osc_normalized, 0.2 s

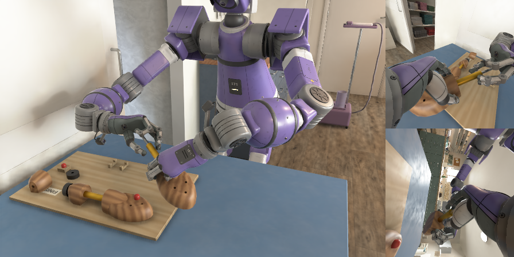R 559 -46 164, 43 83 -35, -80 53 28, 27, tips 15 26 125, 24 68 126, 6 68 125, -10 40 66. L 595 28 139, -39 -54 -74, -85 51 8, 56, tips 15 -11 124, 24 -80 125, 7 -82 125, -10 -43 55. Base. Camera 1166 415 559, -80 -43 -41, -47 88 -1

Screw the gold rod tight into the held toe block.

[0.000, 0.000, 0.000, -0.265, -0.530, 0.233, 0.45, 0.000, 0.000, 0.000, 0.000, 0.000, 0.000, 0.000, 0.000, 0.000, 0.000, 0.000, 0.000, 0.000, 0.000, 0.000, 0.000, 0.000, 0.000, 0.15, 0.000, 0.000, 0.000, 0.000, 0.000, 0.000, 0.000, 0.000, 0.000, 0.000, 0.000, 0.000, 0.000, 0.000, 0.000]
